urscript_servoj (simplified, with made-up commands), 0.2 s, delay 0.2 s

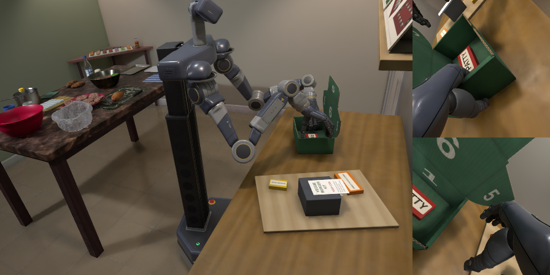R joints 32 48 -49 104 25 -98 17, 532 -171 134, 2 -13 -99, 98 20 0, 86, tips 15 -3 125, 21 97 125, 4 98 126, -13 98 122, -28 98 106. L joints 17 39 -23 72 54 -97 -74, 523 113 17, 5 -4 -100, -3 100 -4, 6, tips 16 -41 124, 21 -62 125, 4 -62 125, -13 -62 121, -28 -63 109. Torso joints 601. Base. Camera 417 -1291 752, -27 83 -48, 96 24 -11
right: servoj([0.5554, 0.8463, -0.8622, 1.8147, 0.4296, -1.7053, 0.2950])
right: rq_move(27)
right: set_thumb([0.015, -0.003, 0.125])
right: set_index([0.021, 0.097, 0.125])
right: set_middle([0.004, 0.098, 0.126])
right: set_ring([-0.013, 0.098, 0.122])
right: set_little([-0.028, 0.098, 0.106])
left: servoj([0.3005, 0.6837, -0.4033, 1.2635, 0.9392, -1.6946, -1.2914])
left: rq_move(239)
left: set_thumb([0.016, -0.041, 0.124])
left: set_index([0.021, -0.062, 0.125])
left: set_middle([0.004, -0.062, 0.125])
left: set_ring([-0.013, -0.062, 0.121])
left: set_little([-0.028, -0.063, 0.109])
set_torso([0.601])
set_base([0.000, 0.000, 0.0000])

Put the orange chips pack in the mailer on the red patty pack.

right: servoj([0.6941, 0.8568, -0.7721, 1.6171, 0.5873, -1.5435, 0.0211])
right: set_thumb([0.015, -0.004, 0.125])
right: set_middle([0.004, 0.099, 0.126])
right: set_ring([-0.013, 0.097, 0.122])
right: set_little([-0.028, 0.099, 0.105])
left: servoj([0.2998, 0.6789, -0.4070, 1.2547, 0.9316, -1.6875, -1.2978])
left: rq_move(255)
left: set_thumb([0.017, -0.044, 0.123])
left: set_index([0.021, -0.060, 0.125])
left: set_middle([0.004, -0.061, 0.125])
left: set_ring([-0.012, -0.061, 0.121])
set_base([0.000, 0.000, -0.0001])
